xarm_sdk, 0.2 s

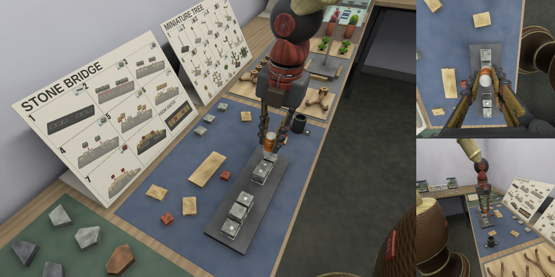R 501 -74 118, 1 0 -100, -100 -1 -1, 24. Base. Camera 397 365 545, 39 -60 -70, -86 -51 -4
arm.set_servo_cartesian([500.6, -73.8, 118.1, -179.5, 0.2, -89.7])
arm.set_gripper_position(157)
base.move(0.0, 0.0, 0.0)

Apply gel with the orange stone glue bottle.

arm.set_servo_cartesian([496.0, -104.4, 129.7, -179.5, 0.1, -89.7])
arm.set_gripper_position(136)
base.move(0.1, -0.1, 0.0)
